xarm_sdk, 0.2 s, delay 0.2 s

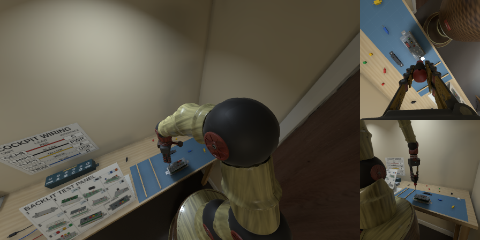R 421 64 1064, 0 0 -100, -87 49 0, 31. Base. Camera 48 158 1779, 64 -30 -71, -43 -90 0
arm.set_servo_cartesian([420.5, 64.2, 1064.1, 179.8, -0.1, -119.3])
arm.set_gripper_position(197)
base.move(0.0, 0.0, 0.0)

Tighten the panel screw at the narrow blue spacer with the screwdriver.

arm.set_servo_cartesian([421.7, 61.6, 1061.6, 180.1, 0.0, -177.5])
arm.set_gripper_position(142)
base.move(0.0, 0.1, 0.0)
